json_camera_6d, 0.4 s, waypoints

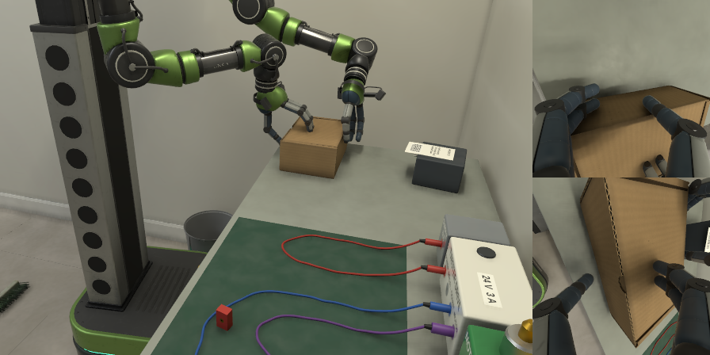R 76 -122 1206, 56 78 28, 76 -35 -54, 83, tips 0 -48 146, 12 51 146, -12 54 146. L 233 -113 1195, -2 99 16, -44 14 -89, 60, tips 0 39 145, 12 -38 147, -12 -38 147. Base. Camera 504, 2 -89 -45
{"right": {"position": [0.076, -0.122, 1.206], "rotation": [0.326, -0.520, 0.789, 0.763, -0.348, -0.545], "gripper": 0.083, "thumb": [0.000, -0.048, 0.146], "index": [0.012, 0.051, 0.146], "middle": [-0.012, 0.054, 0.146]}, "left": {"position": [0.233, -0.113, 1.195], "rotation": [0.896, 0.093, -0.435, -0.444, 0.137, -0.885], "gripper": 0.060, "thumb": [0.000, 0.039, 0.145], "index": [0.012, -0.038, 0.147], "middle": [-0.012, -0.038, 0.147]}, "base": [0.000, 0.000, 0.000]}

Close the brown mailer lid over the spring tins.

{"right": {"position": [0.075, -0.118, 1.208], "rotation": [0.327, -0.520, 0.789, 0.761, -0.350, -0.546], "gripper": 0.068, "thumb": [0.000, -0.048, 0.146], "index": [0.012, 0.045, 0.146], "middle": [-0.012, 0.044, 0.147]}, "left": {"position": [0.233, -0.113, 1.195], "rotation": [0.895, 0.093, -0.436, -0.445, 0.137, -0.885], "gripper": 0.060, "thumb": [0.000, 0.039, 0.145], "index": [0.012, -0.038, 0.147], "middle": [-0.012, -0.038, 0.147]}, "base": [0.000, 0.000, 0.000]}
